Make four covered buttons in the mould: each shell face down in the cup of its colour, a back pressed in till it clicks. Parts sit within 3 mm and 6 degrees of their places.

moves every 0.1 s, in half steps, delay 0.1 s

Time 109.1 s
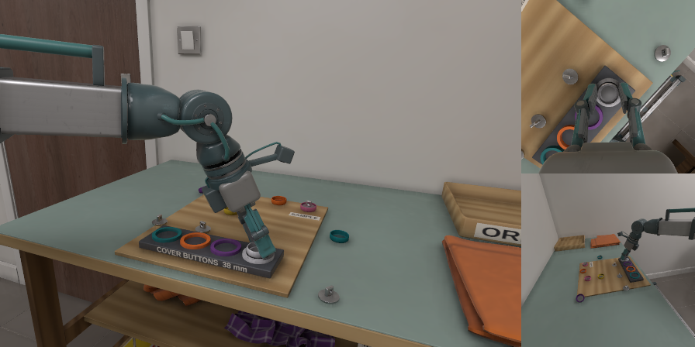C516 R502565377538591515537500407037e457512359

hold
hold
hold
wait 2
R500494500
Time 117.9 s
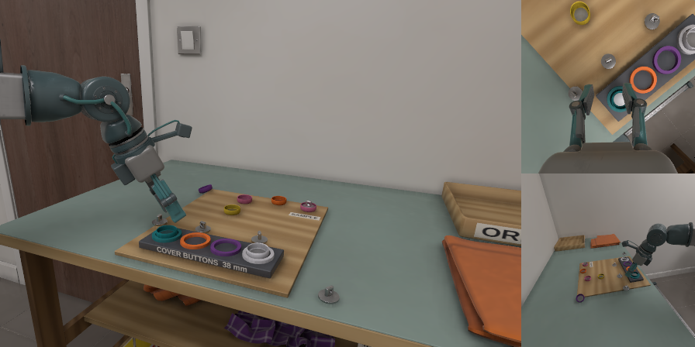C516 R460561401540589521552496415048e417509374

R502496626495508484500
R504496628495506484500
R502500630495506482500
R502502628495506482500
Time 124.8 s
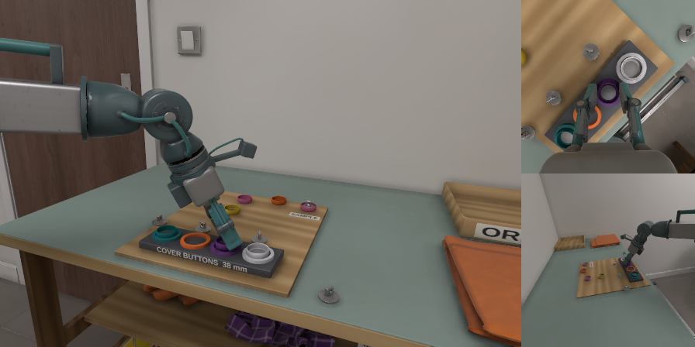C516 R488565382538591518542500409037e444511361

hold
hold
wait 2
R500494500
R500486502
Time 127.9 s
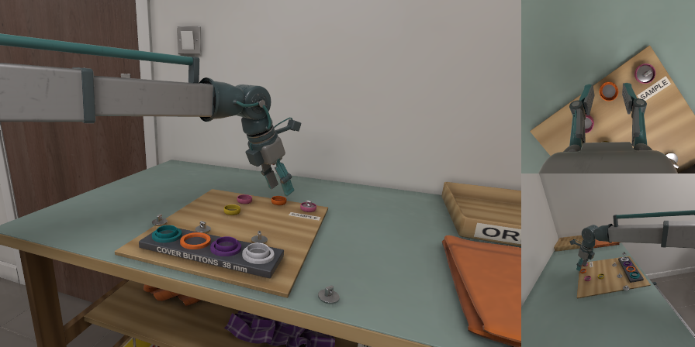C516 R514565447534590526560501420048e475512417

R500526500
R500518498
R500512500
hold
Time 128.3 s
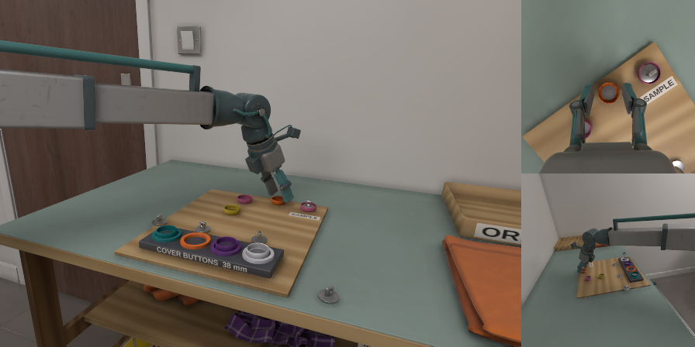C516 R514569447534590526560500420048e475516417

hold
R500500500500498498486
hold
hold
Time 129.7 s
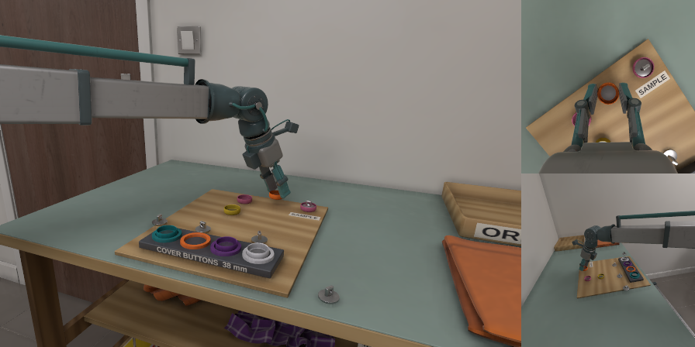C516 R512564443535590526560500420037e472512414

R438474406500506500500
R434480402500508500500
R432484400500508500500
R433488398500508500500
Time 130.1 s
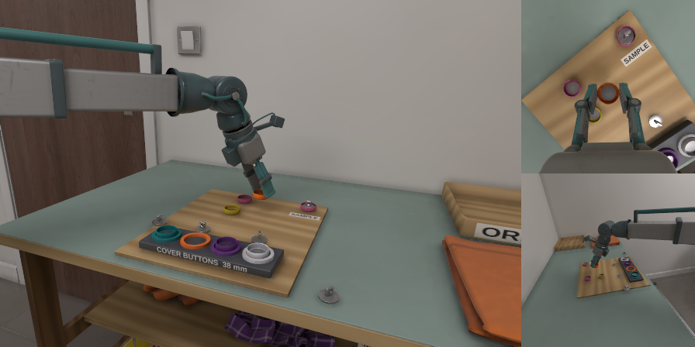C516 R501560428536590525557500418037e461507400

R433490398500506500500
R431494398500506500500
R431496398498508500500
R431500398498508502500
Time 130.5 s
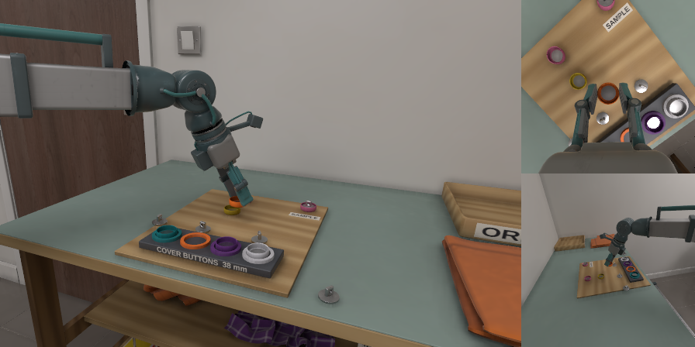C516 R490558410537590523553500415037e448506383

R434502400500508502500
R444508413500506500500
R454510431500504500500
R469512454
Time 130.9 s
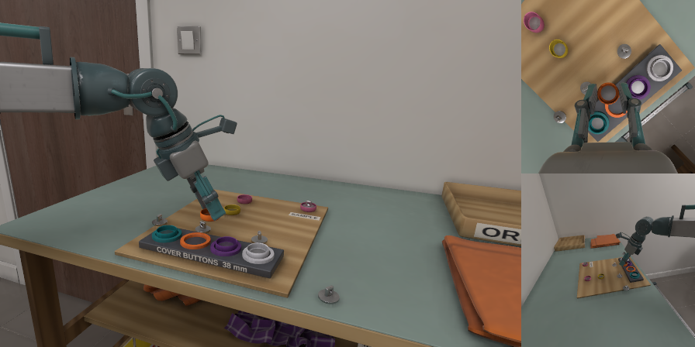C516 R478558393537590522549500413037e435506368

R482512471
hold
R498506496
hold
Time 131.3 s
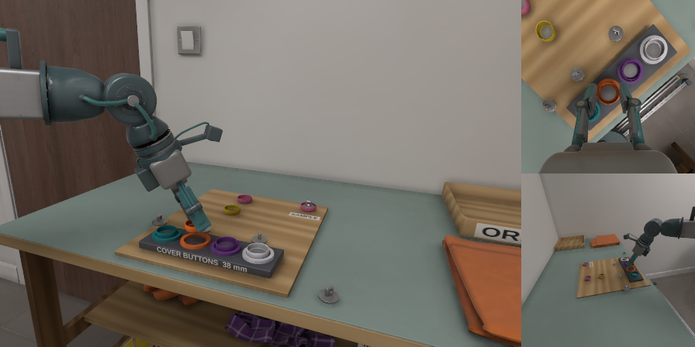C516 R474560387538590521548500413037e431507363

hold
hold
R500510500
R500522500500502500500
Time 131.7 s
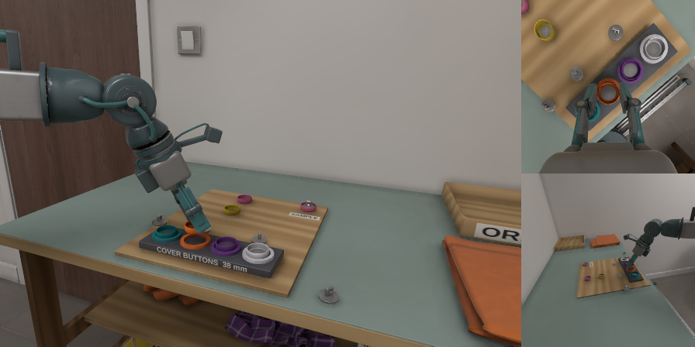C516 R474560387538590521548500412037e431508363

R500526500
R500526500
R500518500
R500514500500500500511
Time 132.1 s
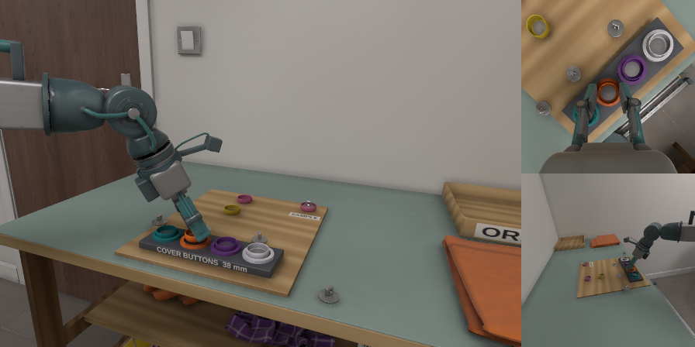C516 R474565387538590521548500412037e431511363

hold
hold
hold
hold
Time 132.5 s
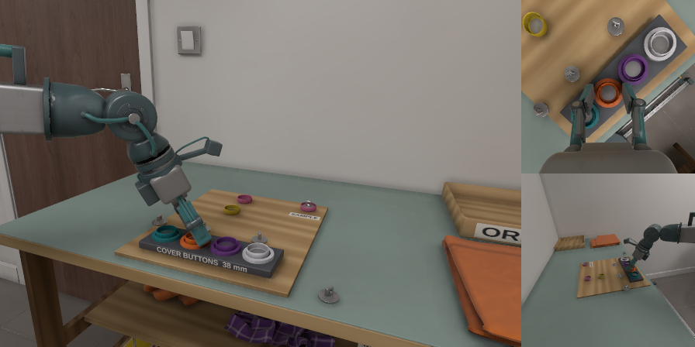C516 R474566387538590521548500412048e431512363

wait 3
R500492500
R498486502500498500500
R494478506500492500500
R489476513500486500500
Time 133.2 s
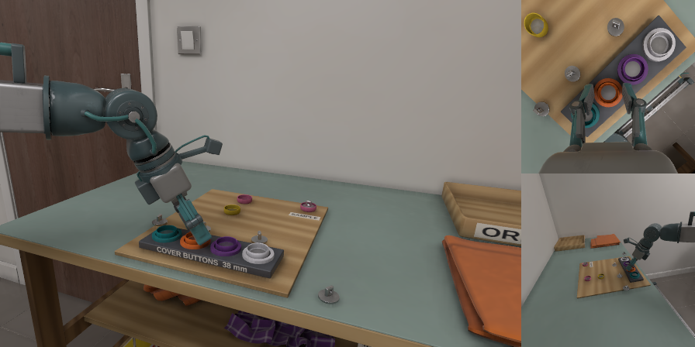C516 R474565387538590521548500412048e431511363

R480476525500476500500
R468482536498468500474
R461488547498462500500
R455492551498460502500
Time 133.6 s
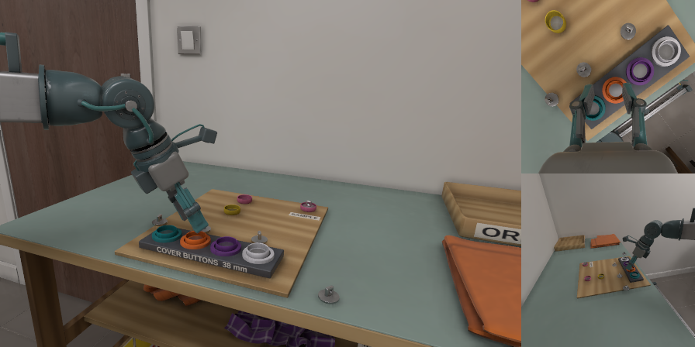C516 R471561390535590525558500419048e429508364

R453494553500458502500
R451498555500456502500
R451500555500456500500
R453504555500456500500
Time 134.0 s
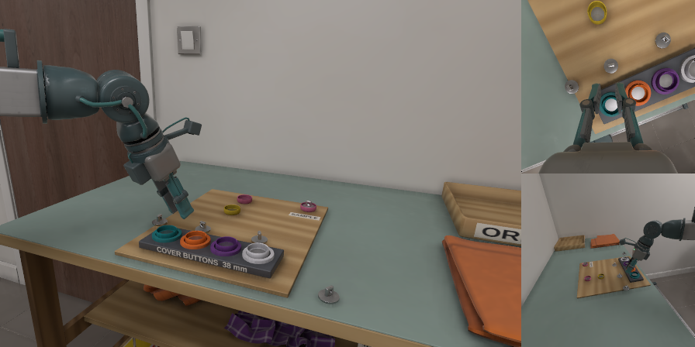C516 R463560400527591532577500436021e426507368

R451508555500456502500
R455510551498456502500
R461514545498462502500
R468514534500470500500
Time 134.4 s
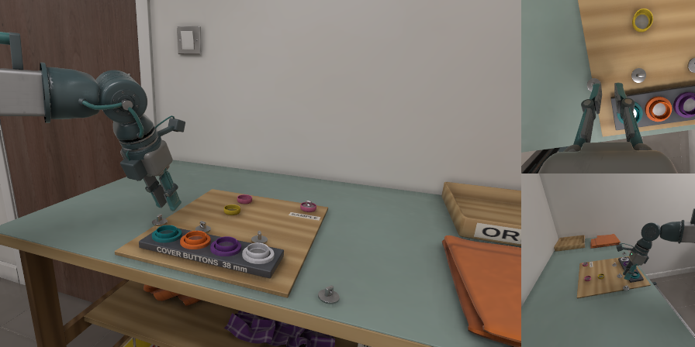C516 R454561409517591537591500458022e424508374

R479516523500482500500
R485516517500490500500
R493512508
R496508504
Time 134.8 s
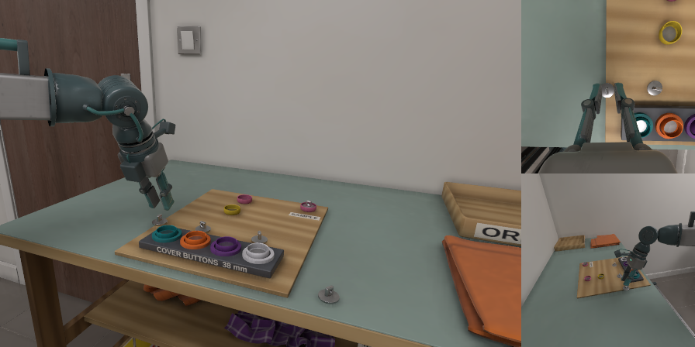C516 R450564414512591539596500471022e423510377

hold
hold
hold
R502510500
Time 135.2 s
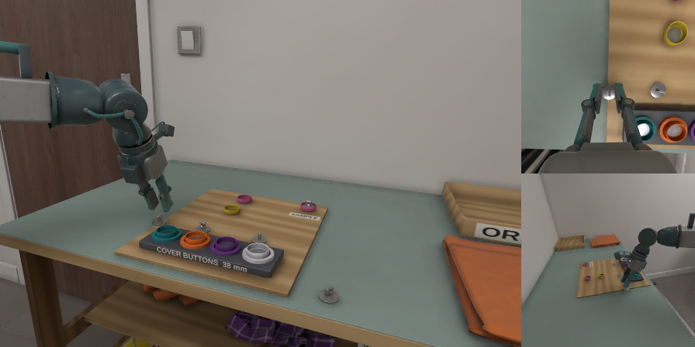C516 R449565415512591539596500472022e423511378

R502520500
R502526500
R500526498
R500520498
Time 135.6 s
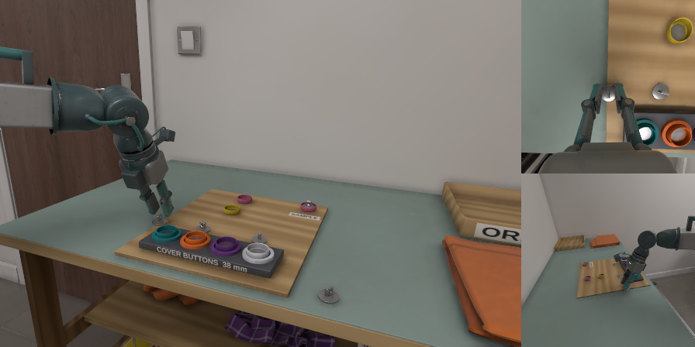C516 R450568415512591539596500472022e423513378

R500512500
R500506500
hold
R500502500500500500478
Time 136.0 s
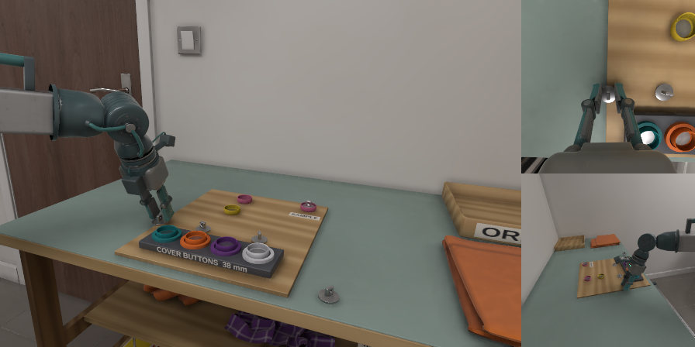C516 R450570415512591539596500472022e423515378

hold
hold
hold
hold
hold
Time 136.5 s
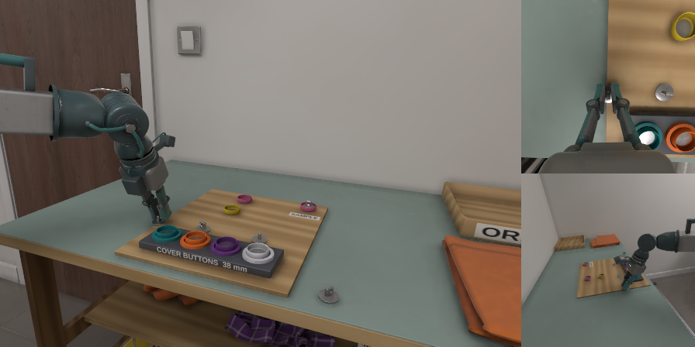C516 R450570415512591539596500472006e423515378

hold
hold
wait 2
R500494500
R502486500
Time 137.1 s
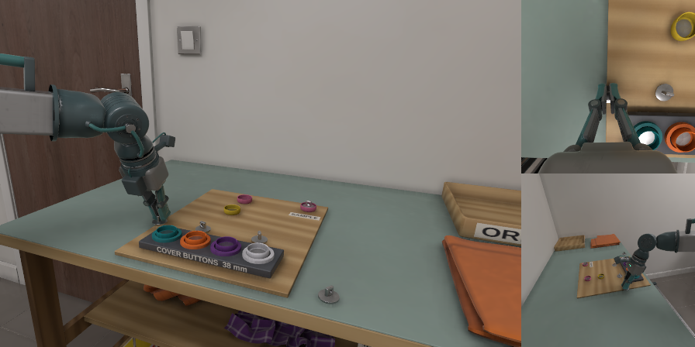C516 R450570415512591539596500472005e423515378

R506470494
R513460485
R528452468
R543454451
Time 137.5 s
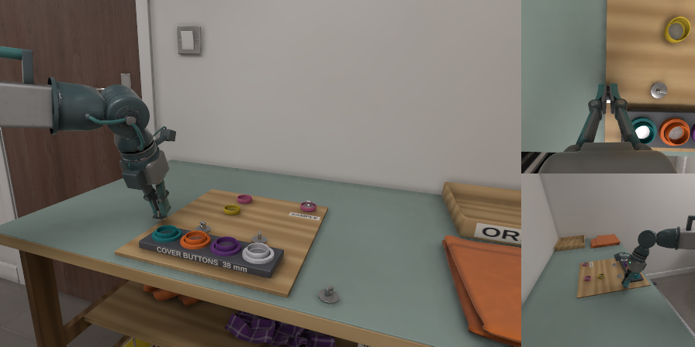C516 R451566414512591539596500472005e424512377

R560458434
R569466423500500502500
R575476417
R575486417
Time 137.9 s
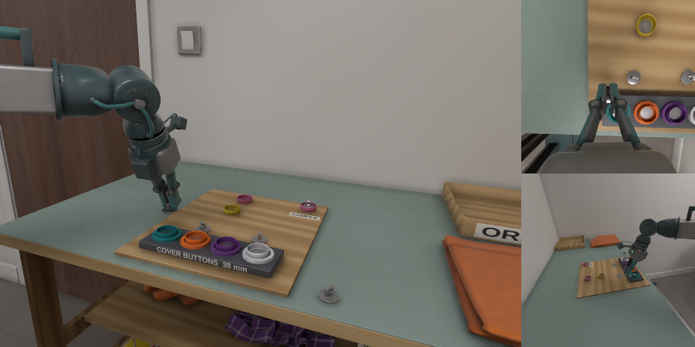C516 R460559403511591539596500472005e432506368

R564498428
R550506443
R534512462
R521514477
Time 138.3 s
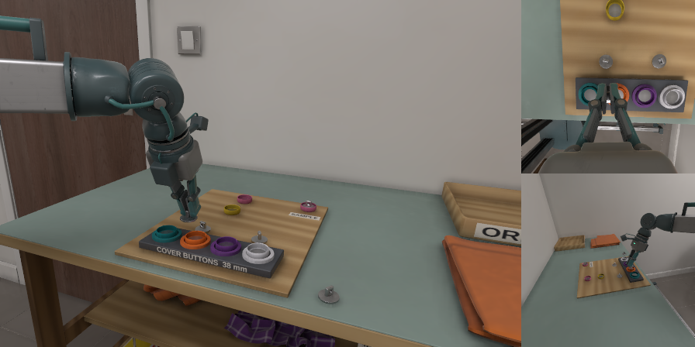C516 R471557390511591539596501472005e442505358

R509512489
hold
hold
hold
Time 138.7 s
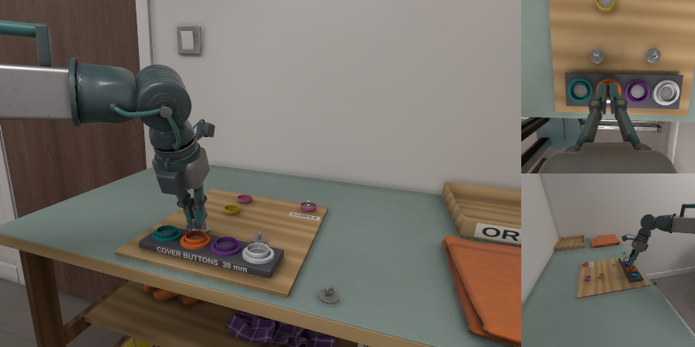C516 R474559387511591539596500472005e444506356

R500510500
R500520500
R500524502
R502522502
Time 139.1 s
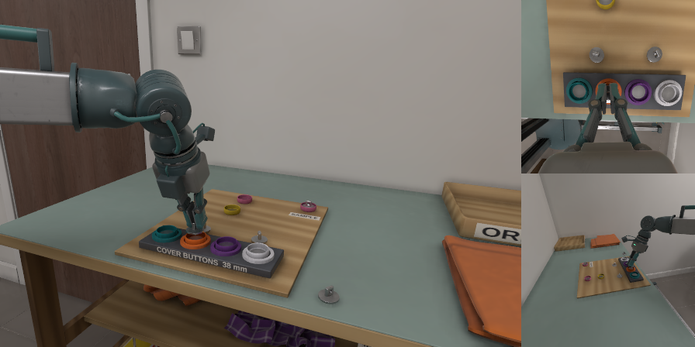C516 R474561387511591539596500472005e444507356

R500520502
R500518500
R500516500
R500516500
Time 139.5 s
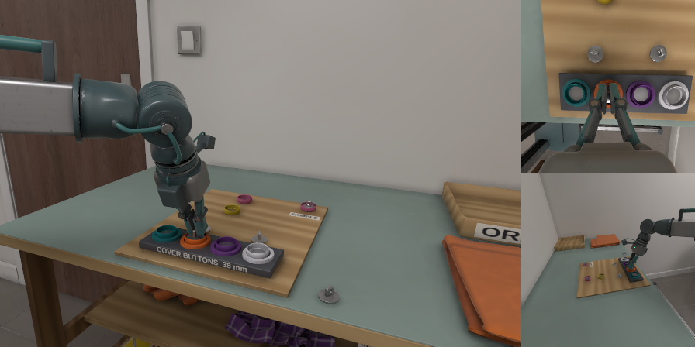C516 R474565388511591539596500472005e445511356

R500520502
R502524502
R500526502
R500526504
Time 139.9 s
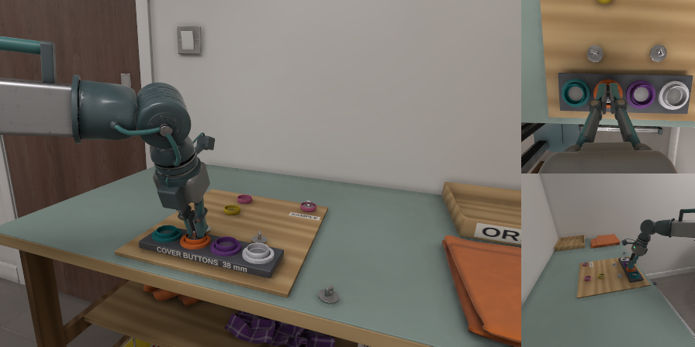C516 R474565388512591539596500472005e445511356

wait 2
R500514502
R500502500498500500510
R500500500498500500503
hold
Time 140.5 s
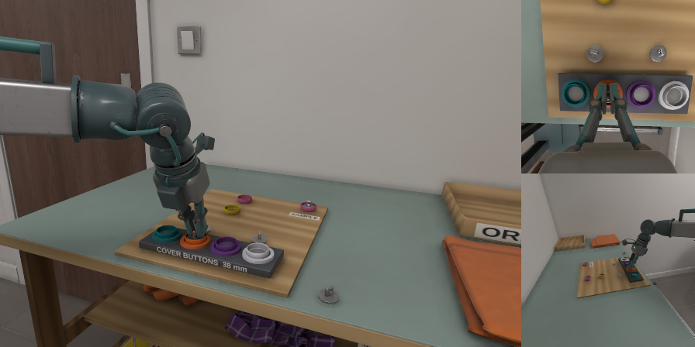C516 R474565388512591539596500472005e444511356

R500494500
R500490500
hold
hold
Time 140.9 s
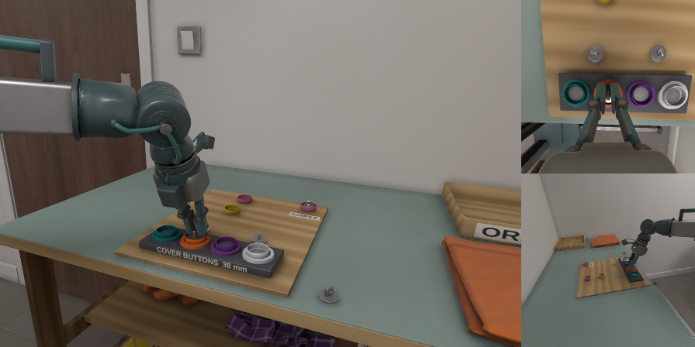C516 R474564388512591539596500472008e444510356

hold
hold
R500494500500500500514
R502486500500498500500
R512474505502494500500
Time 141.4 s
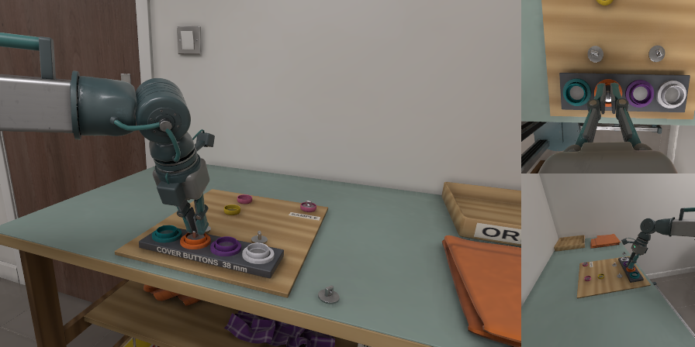C516 R474563388512591539596500472008e444510356

R529468510502486500500
R558472522502478500500
R582484531502470500500
R603500538502464500500
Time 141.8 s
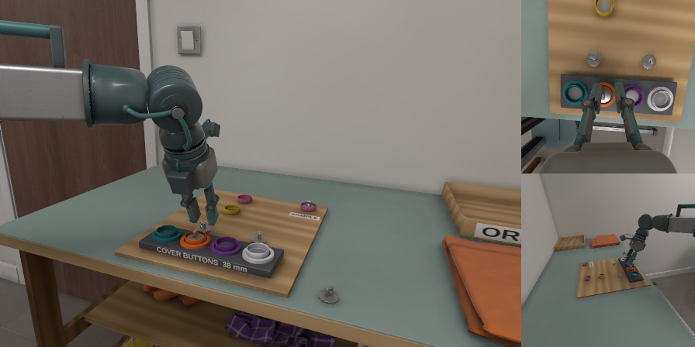C516 R478559389509591540598500478022e450506357

R609512541502460500500
R594524536502464502500
R574530527502472500500
R545530517502482500500
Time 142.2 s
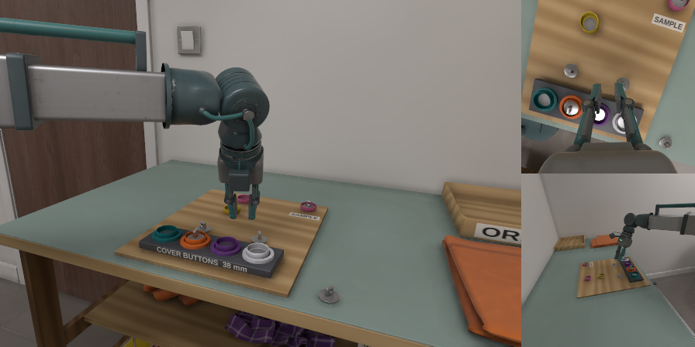C516 R496560396500591542600500500022e473507363

R525524508
R510516503
hold
hold
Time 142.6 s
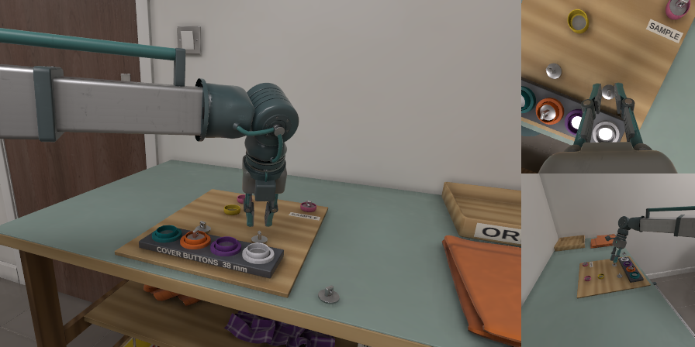C516 R502564398496590543600500508022e481511365

R500502500
hold
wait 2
R500510500498488500500
R498520500498480500500
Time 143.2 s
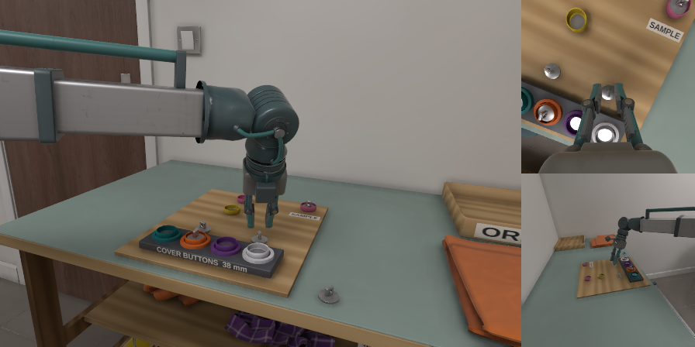C516 R502565398496590543600500509022e481512365

R500526500498480500500
R500524500
R500518500
R500514500
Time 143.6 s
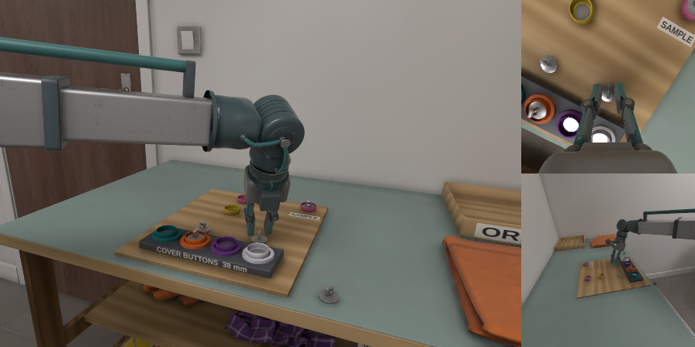C516 R502569398492591541598500518022e483515366

hold
hold
hold
R500500500500500500478
hold
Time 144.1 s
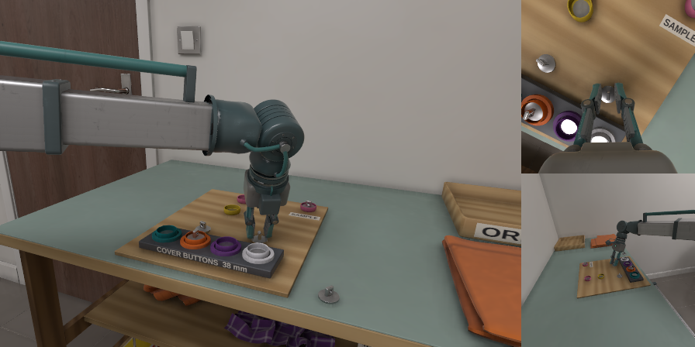C516 R502570398492591541598500519022e483516366

hold
hold
hold
hold
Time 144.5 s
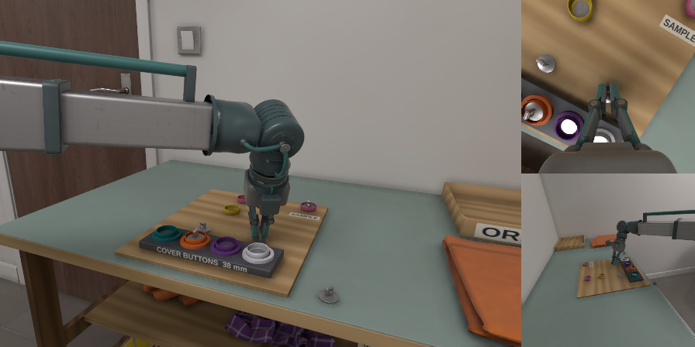C516 R502570398492591541598500519005e483516366

hold
hold
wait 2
R500492500
R500486500500502500500
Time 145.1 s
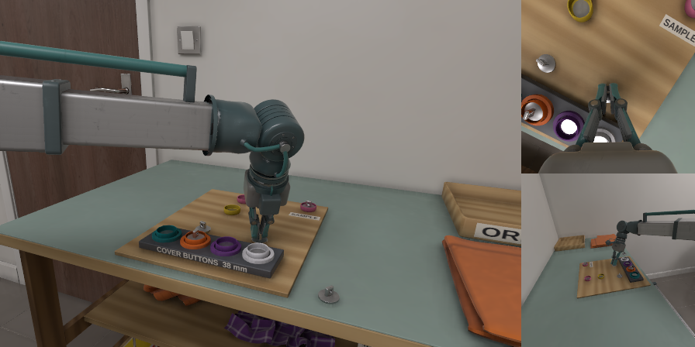C516 R502570398492591541598500519005e483516366

R500478498500508500500
R500474494500516500500
R501470486502524500500
R501468478502532500500
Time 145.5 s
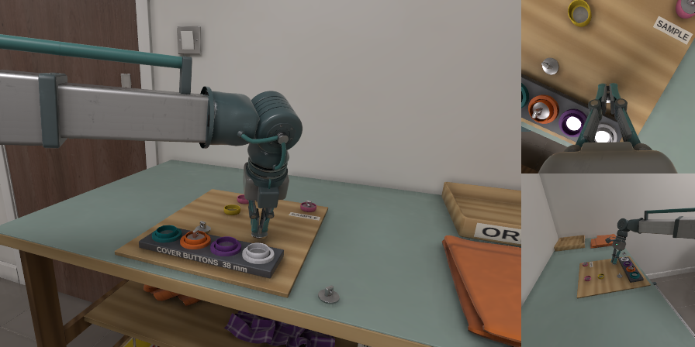C516 R502566397494591542599500513005e482513365

R500468468500538500500
R499470460500544500500
R501474454500546500500
R501478450500546500500
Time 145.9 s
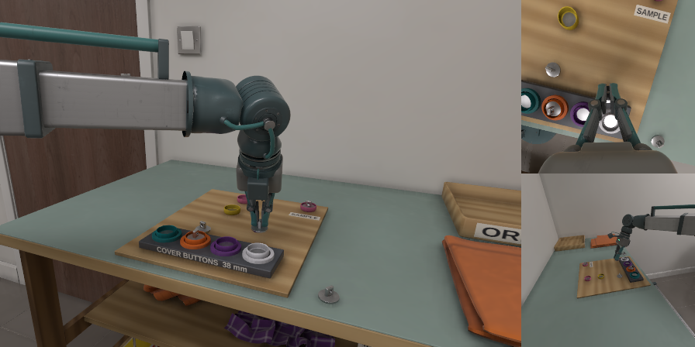C516 R502561392504591542599500489005e477509360

R501484448500546500500
R501488448500544498500
R499494454500538500500
R500498462500530500500
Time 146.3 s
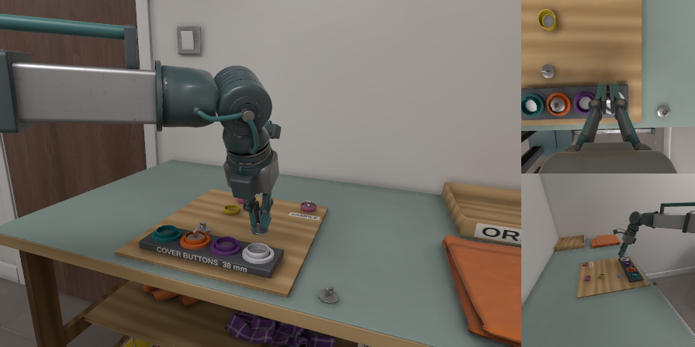C516 R502558383516590540593500463005e470506353

R500504472500520500500
R501508478
R499508486
R500506494
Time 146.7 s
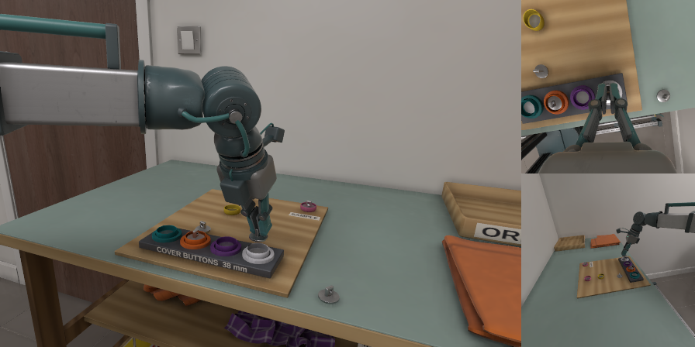C516 R502559378520590538588500453005e467506350

hold
R500502500
hold
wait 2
R500510500
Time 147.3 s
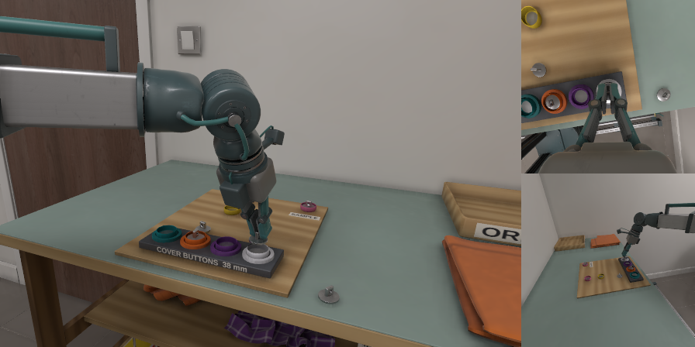C516 R502559377520590538588500453005e467507349

R500518500
R500524502
R500522502
R500520500
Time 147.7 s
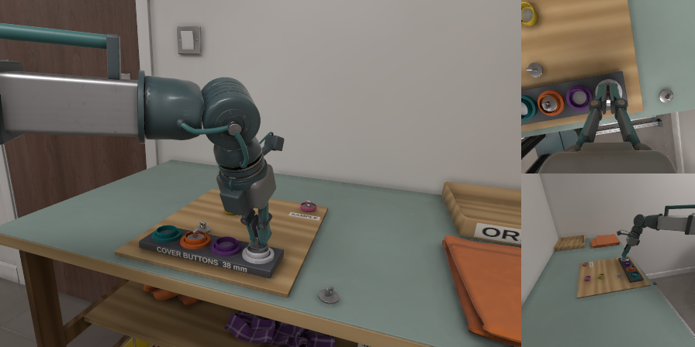C516 R502562377520590538588500453005e467509349

R500518500
R500516500
R500516502
R502518502
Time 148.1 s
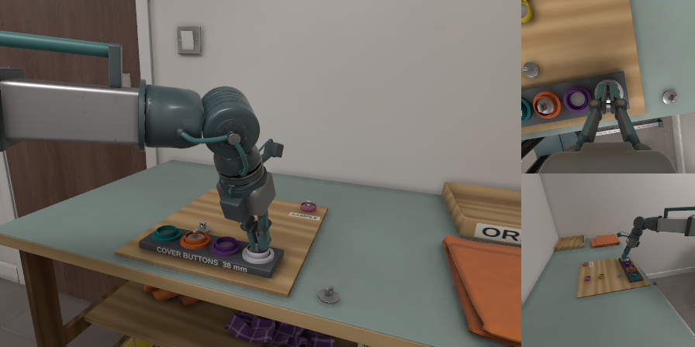C516 R502565377520590538588500453005e467511349

R502524502
R502524502
R502526502
hold
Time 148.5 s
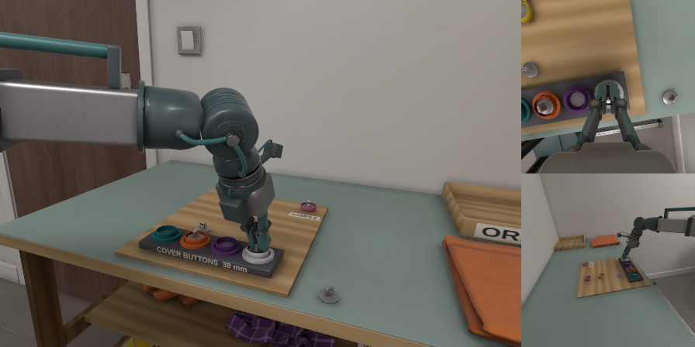C516 R502565377521590538588500453005e467512349

hold
R502514502
R502502500498500502510
R500500500498500502503
hold
R500494500
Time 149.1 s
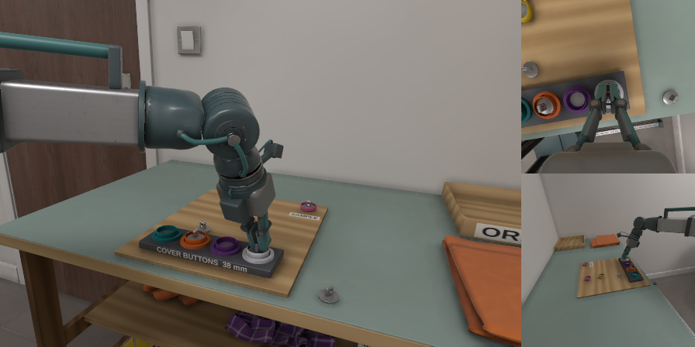C516 R502565377520590538588500453007e467512349

R500490500
hold
hold
hold
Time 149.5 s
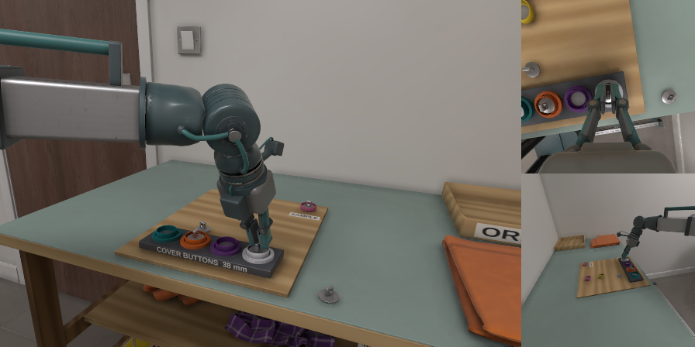C516 R502564377520591537588500453008e467511349

hold
R500494500500500500514
R502486500
R510476493500506500500
R519468487500512500500
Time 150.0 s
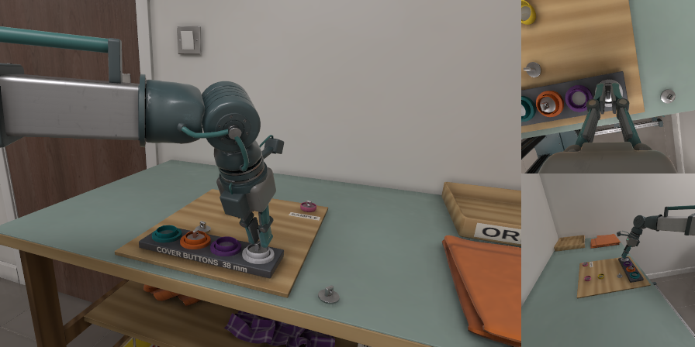C516 R502563377520591537588500453013e467510349

R538470472500522500500
R558480460500528500500
R575494447500534500500
R584504441500538500500
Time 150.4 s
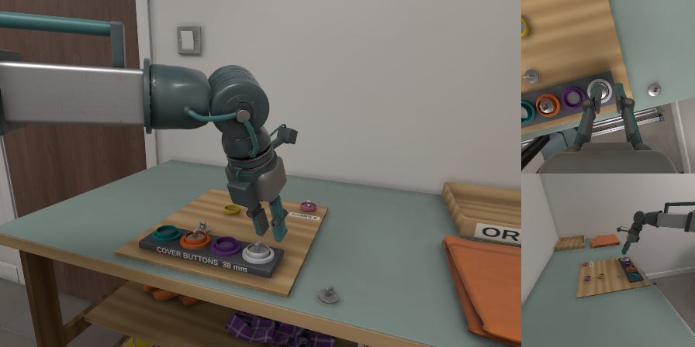C516 R508558373524591535582500443022e470506347

R586516440500540500500
R582526441498540500500
R569534452498536500500
R550536465500528498500
